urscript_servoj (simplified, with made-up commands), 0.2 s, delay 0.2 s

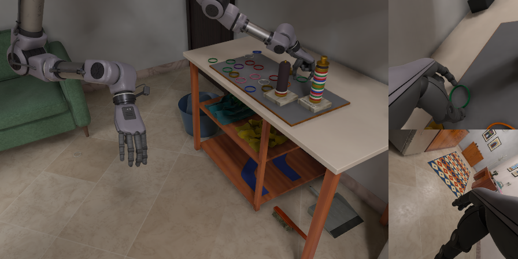R joints -28 12 126 158 72 -147, 299 -288 765, -8 -23 -97, 89 -46 3, 96, tips 15 -12 123, 26 105 124, 5 106 125, -16 106 122, -40 102 103. L joints 28 21 34 0 -31 32, 548 555 689, 0 0 -100, -80 -60 0, 31, tips 15 -14 124, 23 -76 125, 5 -44 72, -11 -40 64, -27 -38 58. Torso joints 468. Base. Camera 855 -779 1363, -45 66 -59, 84 54 -4
right: servoj([-0.4874, 0.2037, 2.1973, 2.7514, 1.2570, -2.5625])
right: rq_move(0)
right: set_thumb([0.015, -0.012, 0.123])
right: set_index([0.026, 0.105, 0.124])
right: set_middle([0.005, 0.106, 0.125])
right: set_ring([-0.016, 0.106, 0.122])
right: set_little([-0.040, 0.102, 0.103])
left: servoj([0.4809, 0.3684, 0.5975, -0.0058, -0.5359, 0.5627])
left: rq_move(172)
left: set_thumb([0.015, -0.014, 0.124])
left: set_index([0.023, -0.076, 0.125])
left: set_middle([0.005, -0.044, 0.072])
left: set_ring([-0.011, -0.040, 0.064])
left: set_little([-0.027, -0.038, 0.058])
set_torso([0.468])
set_base([0.000, 0.000, 0.0000])

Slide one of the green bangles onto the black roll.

right: servoj([-0.4880, 0.2062, 2.1982, 2.7526, 1.2579, -2.5612])
left: servoj([0.4762, 0.3671, 0.5990, -0.0109, -0.5318, 0.5693])
left: rq_move(215)
left: set_thumb([0.016, -0.019, 0.124])
left: set_index([0.023, -0.072, 0.125])
left: set_middle([0.005, -0.044, 0.068])
left: set_ring([-0.011, -0.041, 0.061])
left: set_little([-0.027, -0.039, 0.055])
set_base([0.000, 0.000, -0.0001])
